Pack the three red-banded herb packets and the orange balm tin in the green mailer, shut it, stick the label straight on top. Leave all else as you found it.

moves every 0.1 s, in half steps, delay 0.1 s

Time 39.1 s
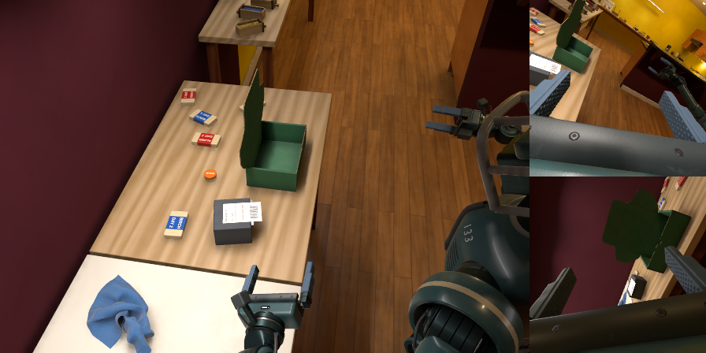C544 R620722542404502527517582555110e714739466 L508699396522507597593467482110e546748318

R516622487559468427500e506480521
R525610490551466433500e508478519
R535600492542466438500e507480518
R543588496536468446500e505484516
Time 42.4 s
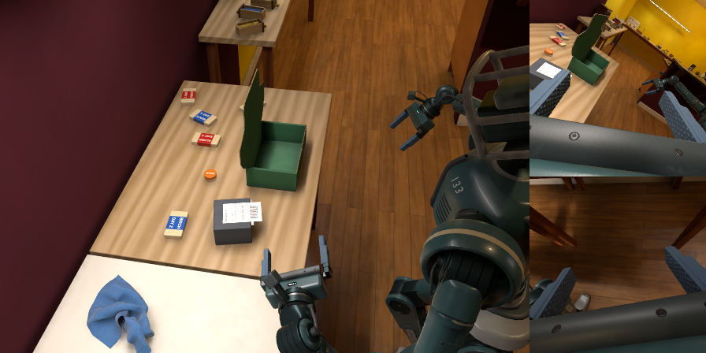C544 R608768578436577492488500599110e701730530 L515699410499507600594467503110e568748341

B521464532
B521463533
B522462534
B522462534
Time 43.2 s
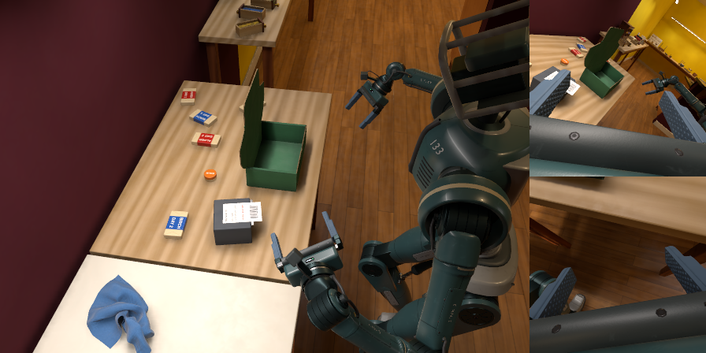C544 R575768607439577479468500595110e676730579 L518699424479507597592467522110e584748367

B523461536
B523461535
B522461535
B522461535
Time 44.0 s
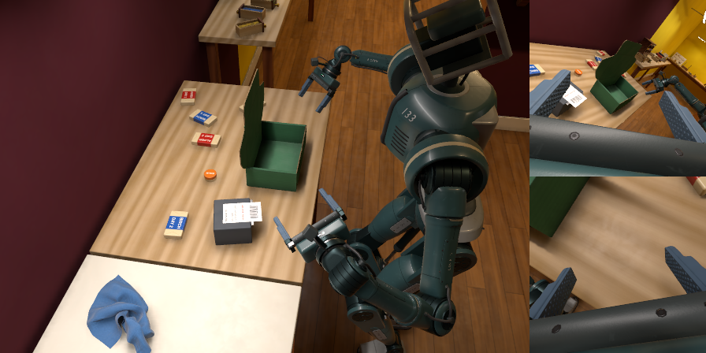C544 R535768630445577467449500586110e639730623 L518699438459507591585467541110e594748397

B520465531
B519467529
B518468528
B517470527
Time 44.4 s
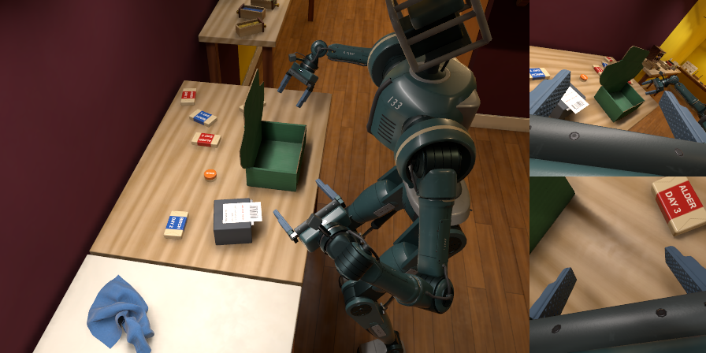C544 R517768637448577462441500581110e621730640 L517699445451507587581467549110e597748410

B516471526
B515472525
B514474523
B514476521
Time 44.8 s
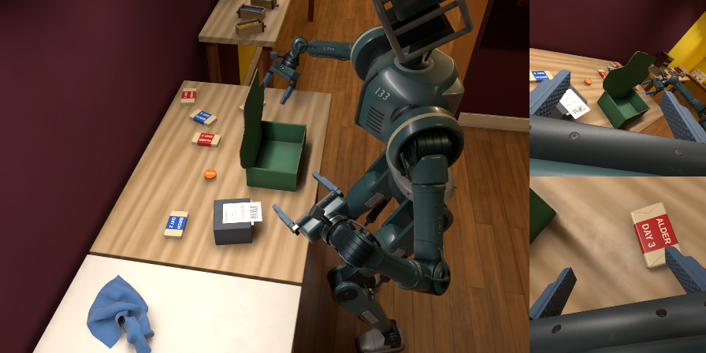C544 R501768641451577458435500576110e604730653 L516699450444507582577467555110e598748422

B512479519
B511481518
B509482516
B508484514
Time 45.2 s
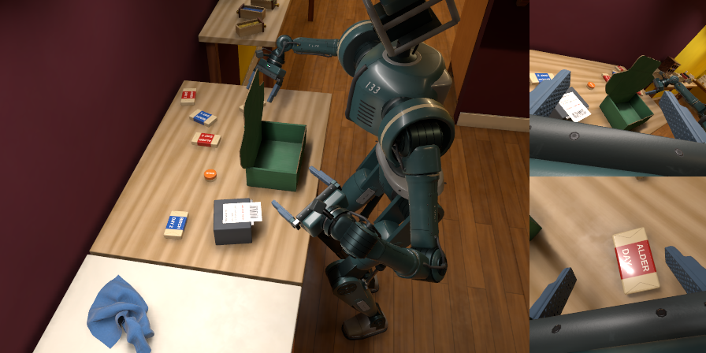C544 R489768643454577455431500572110e590730662 L515699453439507579573467559110e598748431

B507487511
B506489510
B505491508
B504494506
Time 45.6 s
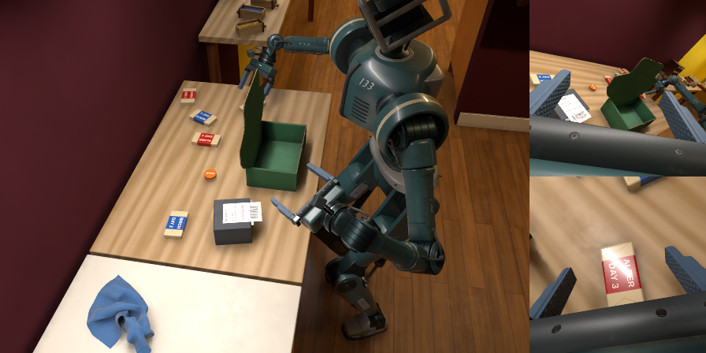C544 R481768645455577454428500570110e582730667 L514699455437507577571467562110e598748436

B502496503
hold
hold
hold
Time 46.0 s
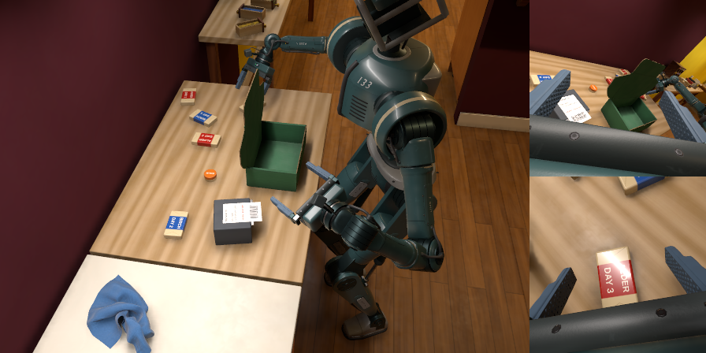C544 R480768645456577453428500569110e579730669 L514699456436507577571467562110e598748438

hold
hold
hold
R493500501500502500500 L490512513497502500472
R484500503500504500500 L478524530494504499500
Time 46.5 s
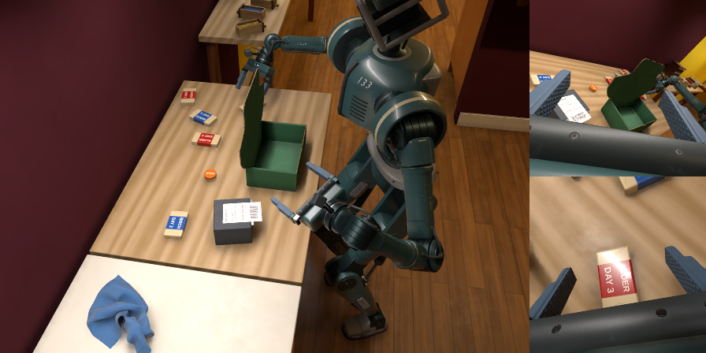C544 R480768645456577453428500569110e579730669 L514699456436507577571467562110e598748438

R474500506500506500500 L464538547490504498500
R466500509500508500500 L451548560486506496500
R458500511500512500500 L442552565483510495500
R452500510500516500500 L436552564482510497500
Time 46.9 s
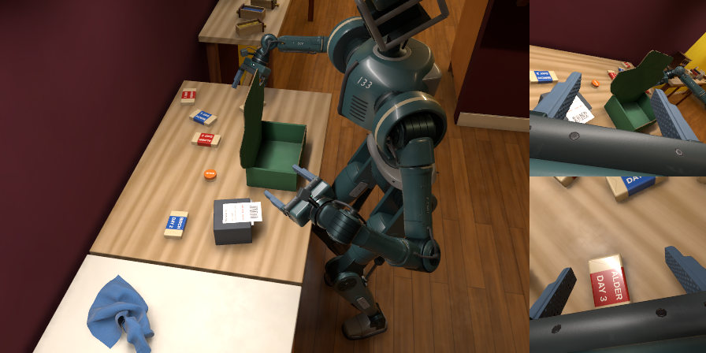C544 R474768646454577455431500572110e575730669 L507707466439514578573470562082e596749439

R448498511500518500500 L432552562482510497500
R444496514500518500500 L430552559479512496500e432494501
R446494516500518500500 L428550558479512496500
R446494516500518500500 L426550557479512496500
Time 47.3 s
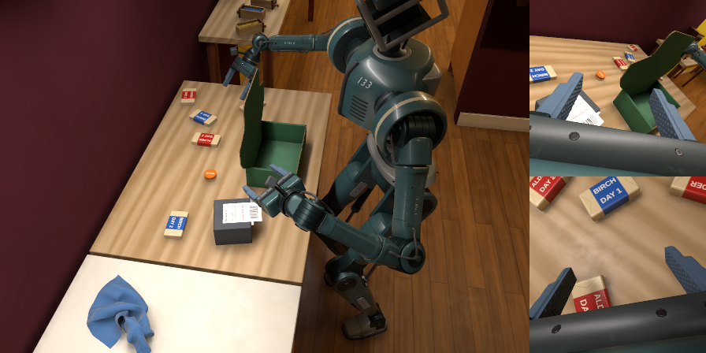C544 R463768649449577461440501580110e566728671 L492718479446526580577476559082e584747438

R447494514501520502500 L426550557479512496500
R447492514501520502500 L426548557478512498500
R449492513500520500500 L426548557478512498500
R449492516500520500500 L427548559478514498500
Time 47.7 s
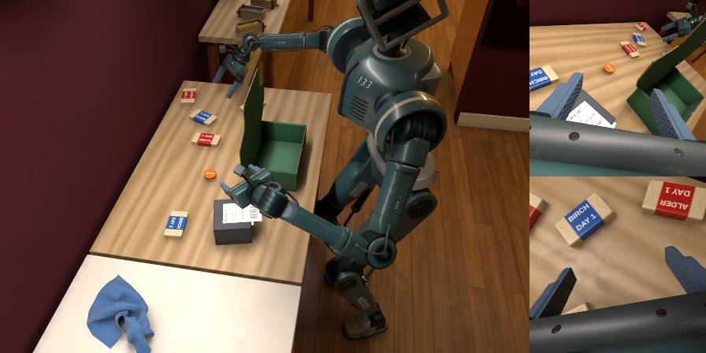C544 R452767652444577469452500588110e558725671 L476729492455540580582483555082e566745441

R450494515501518502500 L431550561476514496500
R452492513501518502500 L434550561476512496500
R452494513500520500500 L437550566475514497500e424480556
R452494513498520501500 L441552571475514497500
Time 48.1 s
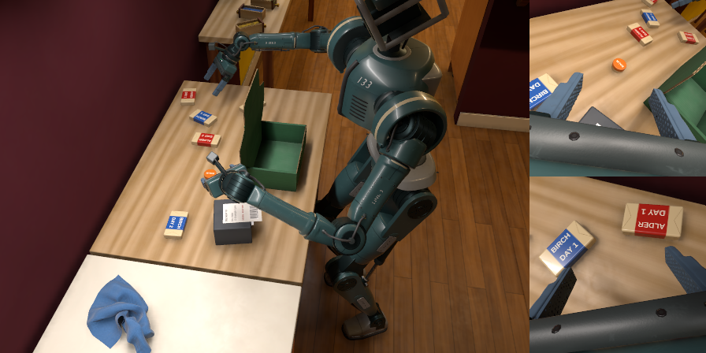C544 R441765655440577478465500594110e549725669 L461739505464554576587490548082e549740449

R453498515498518501500 L452554575476514499500
R453498515501518502500 L460554578476512499500
R455504511501518502500 L474556580478510498500
R456508510500518500500 L484558585480510498500
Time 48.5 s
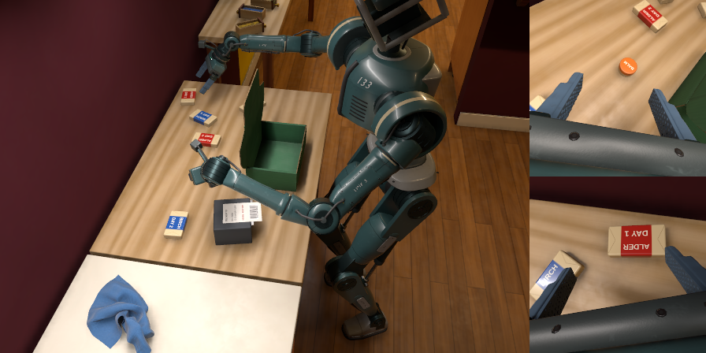C544 R430764658437577486479500598110e540727665 L450751521473568568592496540082e535735462

R463512509500514500500 L493560580484508500500
R469512507500510500500 L501558574489504499500
R480512504500506500500 L504546556
R488510502500504500500 L502532537498500501500
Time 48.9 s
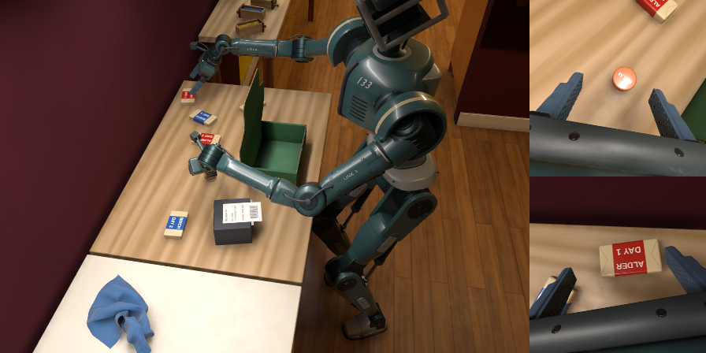C544 R422767660436577493489500599110e532729659 L448763538478576561594500535082e529734475

R496506501 L501518520
hold
R500500500
hold
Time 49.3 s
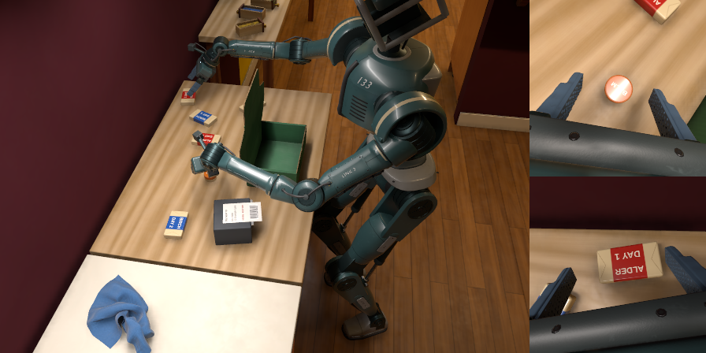C544 R420768660436577494491500600110e530729658 L448768543477577560594500535082e529735479

R498502501
R488516507500506500500
R480530514500510500500
R480536514500510500500
R489536509
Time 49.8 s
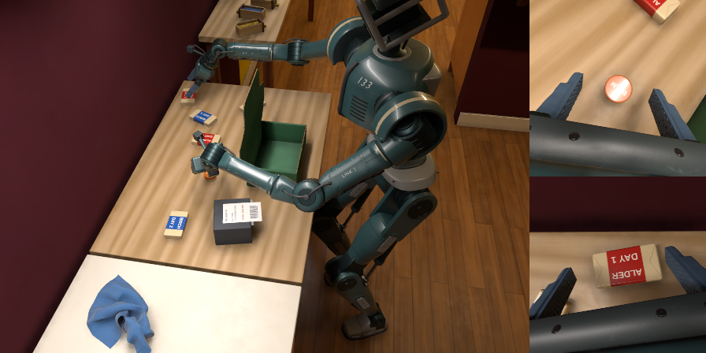C544 R418771662436577496495500600110e528730655 L448768543477577560594500535082e529735479

R495532504501502502500
R500528500
R501528502
R501526502
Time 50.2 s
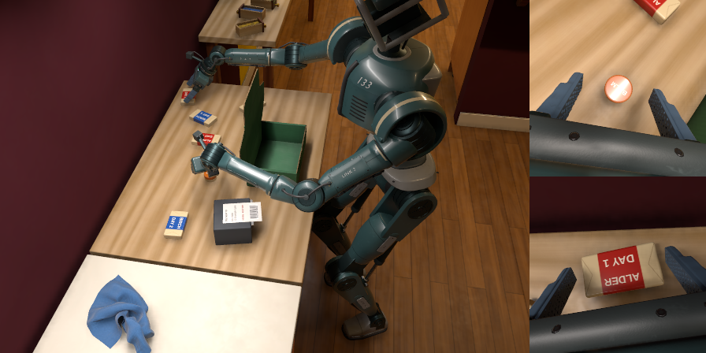C544 R416778663436576498497500600110e526732653 L448768543477577560594500535082e529735479

R500516500
hold
R500500500
hold
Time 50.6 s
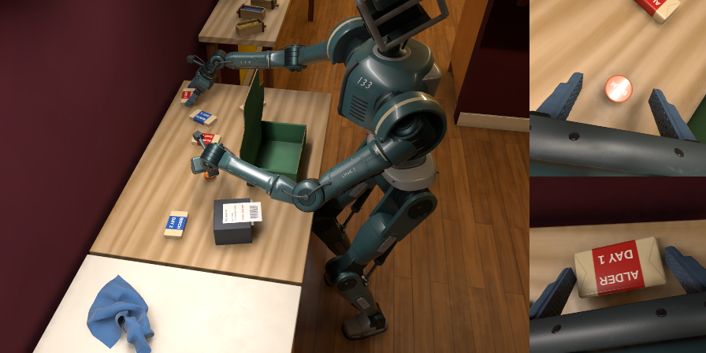C544 R416782663436576498497500600110e526733652 L448768543477577560594500535082e529735479

R500500500500500500486
hold
R500502500
hold
hold
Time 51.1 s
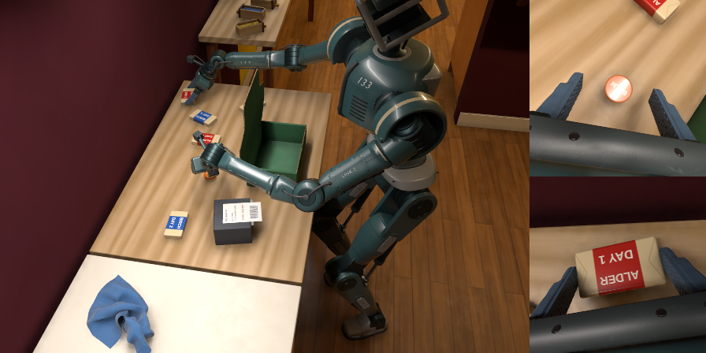C544 R416782663435576498497500600098e526733652 L448768543477577560594500535082e529735479

L500502500
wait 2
R500500500
R504484499502492499500
R513466497502480499500
R537446495500468500500e536486538
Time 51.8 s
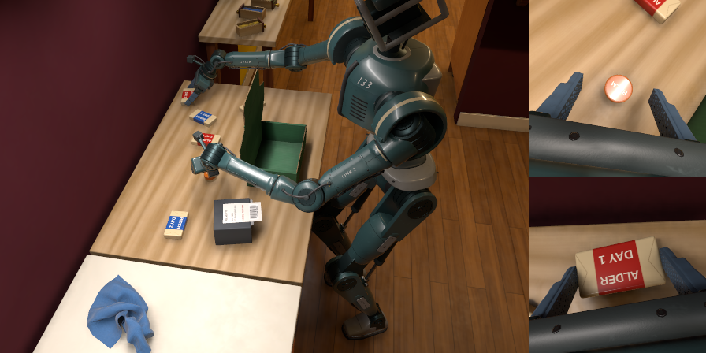C544 R417781663436577497495500600098e526732652 L448768543477577560594500535082e529735479

R566438493500458500500e560482555
R592440487500452500500e581474566
R605448480498450501500e590468564
R611456472498450504500e592468554
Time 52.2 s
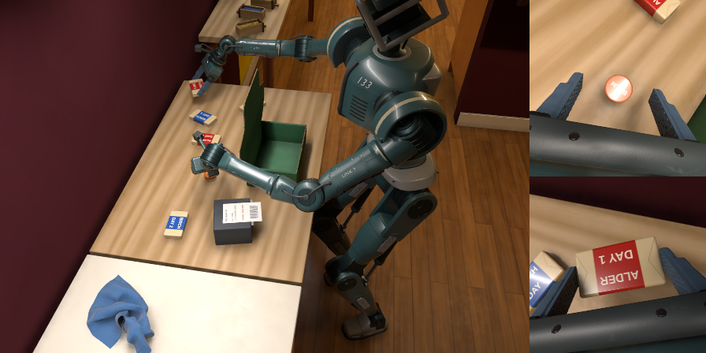C544 R430769661439577480467499594098e538728663 L448768543477577560594500535082e529735479

R610464468497452505500e590478538
R615470461497452505500e587496522
R617474457494452505500e582516506
R619476453494452505500e577526494
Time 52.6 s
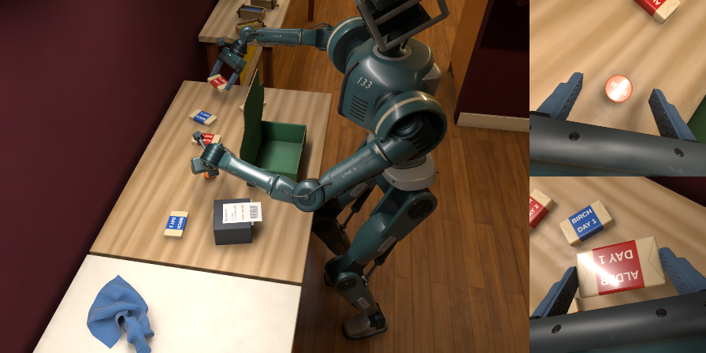C544 R454761654448574458436498577098e558724672 L448768543477577560594500535082e529735479

R618478449492452506500
R614482441491452505500
R609486435491454505500
R607488429491456505500
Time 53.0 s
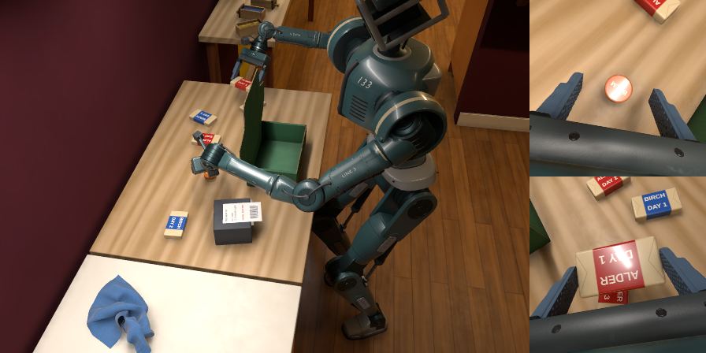C544 R479756643463570438413498550098e574730670 L448768543477577560594500535082e529735479

R607488422491456502500
R597490414490458500500
R590492407490460500500
R576494400493466501500
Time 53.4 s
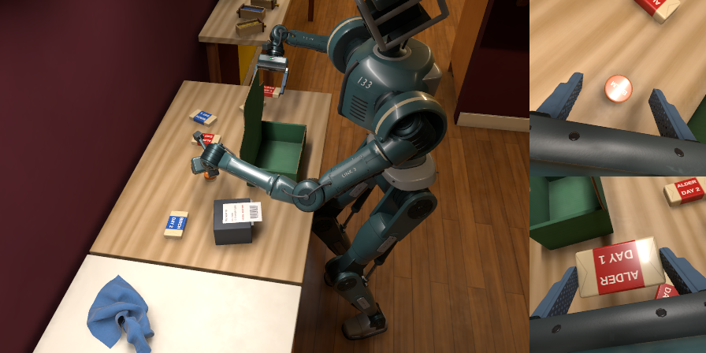C544 R502754627483565426402498520098e584733666 L448768543477577560594500535082e529735479

R565496393494472499500
R550496387496478498500
R532498384502484499500
R513500382504494499500
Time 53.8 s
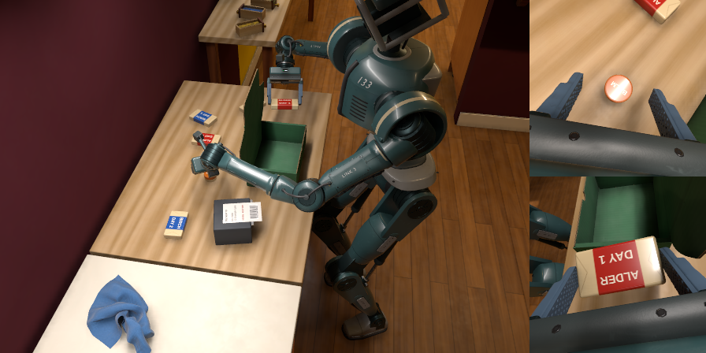C544 R516753604500562421400498499098e588735663 L448768543477577560594500535082e529735479

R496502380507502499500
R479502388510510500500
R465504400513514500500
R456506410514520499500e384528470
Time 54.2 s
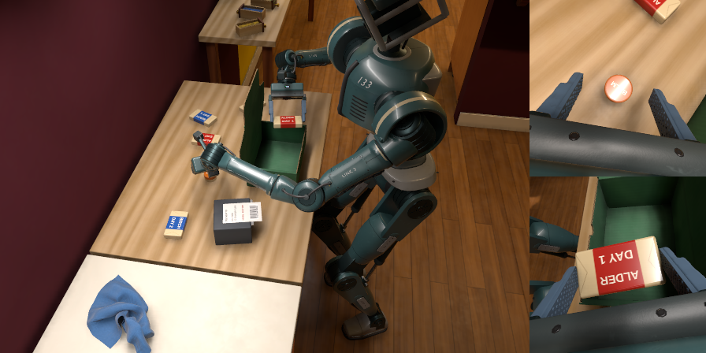C544 R516753579501567425400499498098e572736666 L448768543477577560594500535082e529735479

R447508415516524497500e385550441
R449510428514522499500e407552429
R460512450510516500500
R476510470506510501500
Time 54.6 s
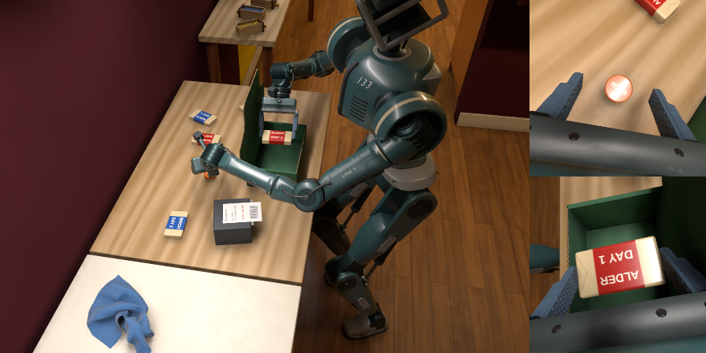C544 R507755562492575434401500512098e549744656 L448768543477577560594500535082e529735479

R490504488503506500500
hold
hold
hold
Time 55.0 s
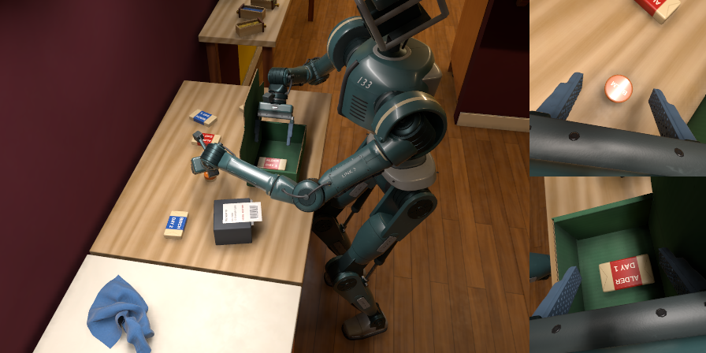C544 R504757558489577437401500517096e545747651 L448768543477577560594500535082e529735479

hold
R513500516496494501514 L500502500500500500487
R526498533490486500500 L500504503
R544496554486480501500 L501504504
R555494569483474501500e591436575 L500504503
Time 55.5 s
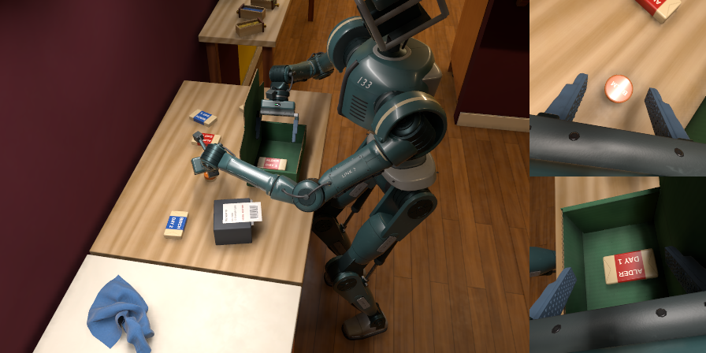C544 R508756562493573432401500510110e550744656 L448769543477577560594500535069e529735479

R559494573482472499500e604448555 L501506502
R556496576480474498500e605470526 L500506503
R552500584480474498500e604484508 L500508503
R548502592480474498500e594490496 L500506503
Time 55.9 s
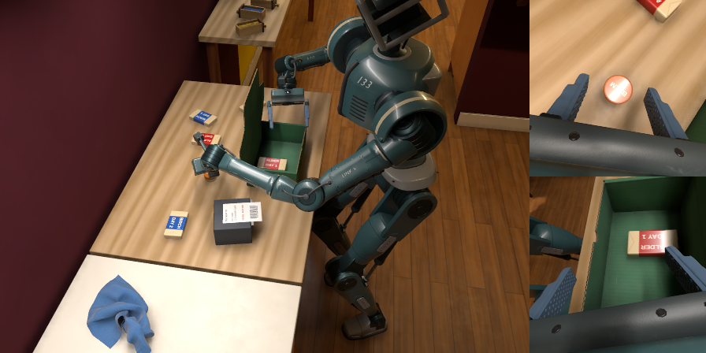C544 R520755579507563423400500491110e571733667 L448770544477577560594500535069e529735479

R536506599482476499500 L501508504
R523512605483480501500 L499510506
R494520600487488503500 L499512506
R463528591493496503500 L499512506
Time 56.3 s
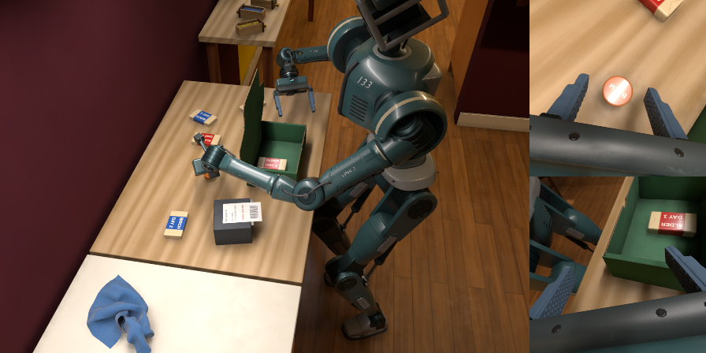C544 R526757600519552417403497476110e587731666 L448772545477577560594500535069e529735480

R434532574497504505500 L499514506
R414534556502510506500 L499514506
R399530538508516507500 L499512506
R391526524512520506500 L501512507
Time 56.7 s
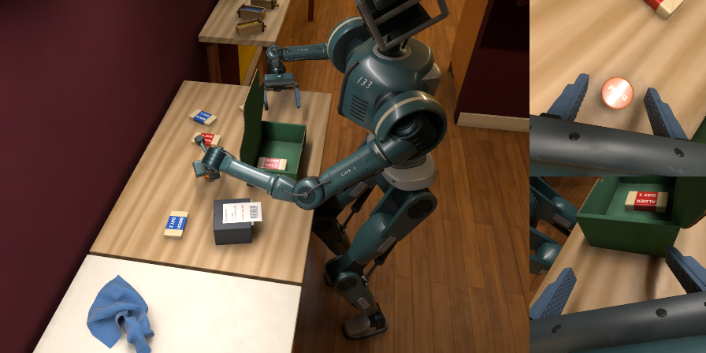C544 R511763615513552415402492480110e580732667 L448775546477577560594500535069e529736482

R388520511514522504500 L501514507
R385516500515522503500 L501514504
R387512494515522503500 L500512503
R388508488516522500500 L500510503
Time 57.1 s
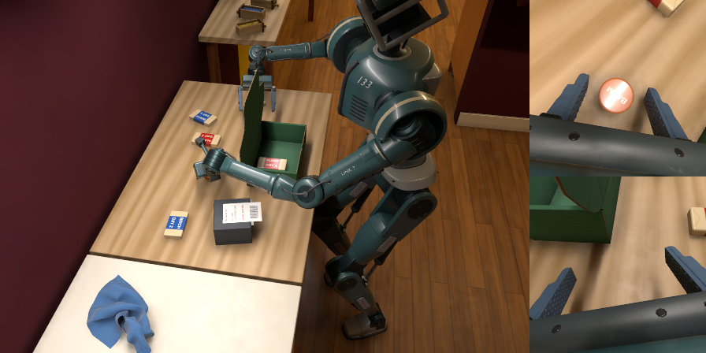C544 R486767617499560420401491494110e564732668 L448777547477577560594500535069e529736483

R388502480516522497500 L500510503
R391498473516522495500 L501510502
R393494466515520493500 L501508502
R398490459514518492500e406512444 L500506500
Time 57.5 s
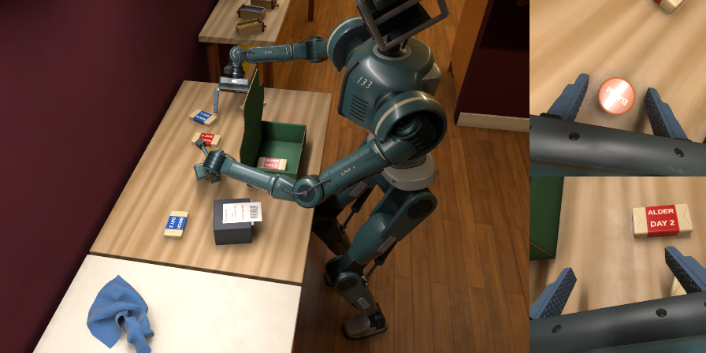C544 R463767613489569428401493508110e546732664 L448780548477577560594500535069e530737484

R405490449512516490500 L498506501
R413492439512514490500 L500506500
R436502446509508492500 L500504500
R461514455505504496500 L500504500
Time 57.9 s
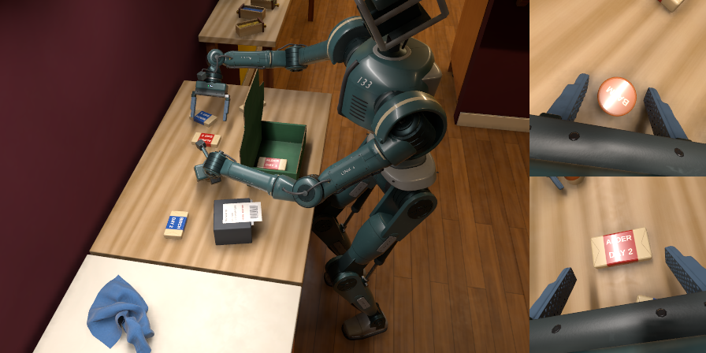C544 R443766602488576436402499518110e526733651 L448781548477577560594500535069e530737484

R483516473 L500502500
R493506488
hold
hold
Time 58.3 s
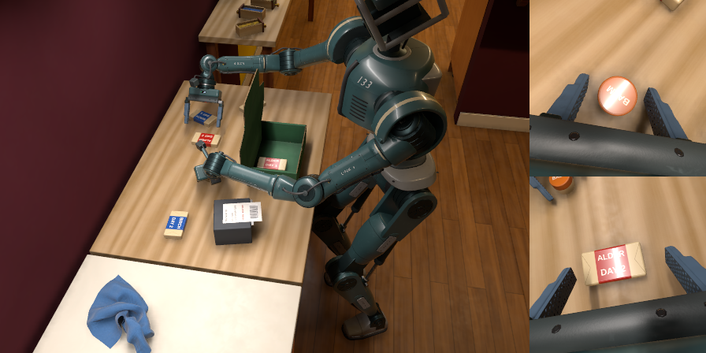C544 R440768597488577437402500519110e520733645 L448781548477577560594500535069e530737485

L500502500500500500467
hold
hold
hold
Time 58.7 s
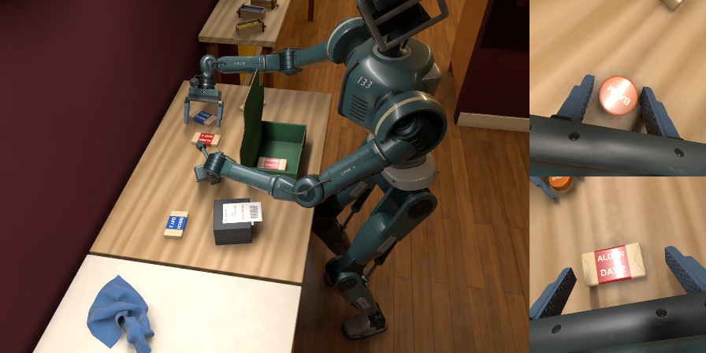C544 R440768597488577437402500519110e520733645 L448781548477577560594500535052e530737485

hold
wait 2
L502498499500500500494
L500480490500502500500
L500460477500504500500
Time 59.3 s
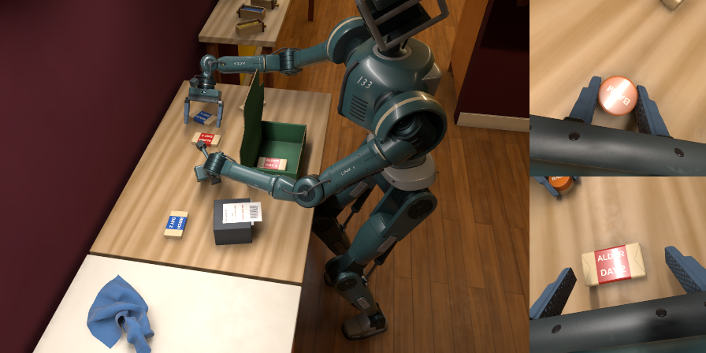C544 R440768597488577437402500519110e520733645 L448781548477577560594500535041e530737484

L501440450503506500500
L508432424503508500500
L523432407503508500500
L539438402502510499500e527502422
